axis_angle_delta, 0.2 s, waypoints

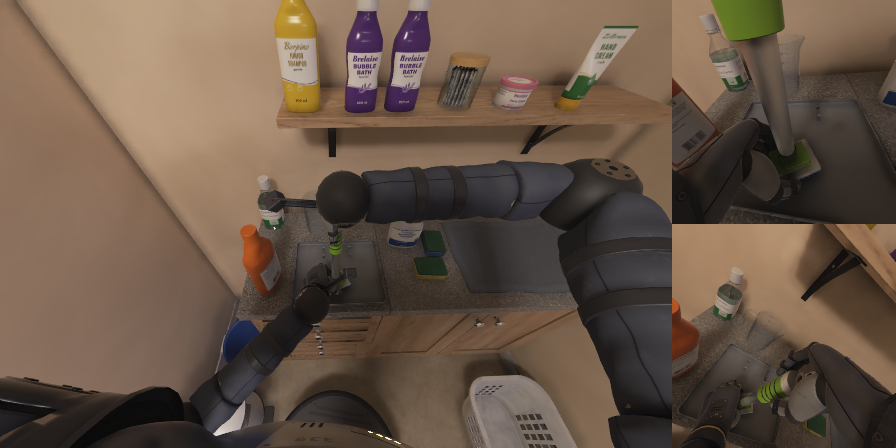R 458 65 1135, 1 1 -100, 99 11 1, 32, tips 14 22 125, 24 68 125, 6 69 125, -11 43 56, -22 42 51. L 457 68 898, 27 -37 -89, -81 -59 0, 49, tips 15 -14 124, 21 -78 125, 3 -78 126, -12 -77 122, -28 -89 109. Base. Head 8 47. Camera 129 13 1525, 67 10 -74, 14 -99 0

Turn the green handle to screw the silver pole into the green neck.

right position: 0.0 -0.2 0.1; rotation: -0.01 0.00 1.00 24.5; gripper: 3.9; thumb: 0.0 -0.3 0.0; index: 0.0 0.4 0.0; middle: 0.0 0.4 0.0; ring: 0.0 -0.2 0.6; little: 0.1 -0.2 0.4
left position: 0.0 -0.1 0.0; rotation: 0.71 0.62 0.34 0.1; gripper: 3.4; thumb: 0.2 -3.6 -1.0; index: -0.1 2.1 -0.5; middle: 0.1 1.3 -0.3; ring: 0.0 0.3 0.0; little: 0.0 0.0 0.0
base: 0.0 0.0 0.0
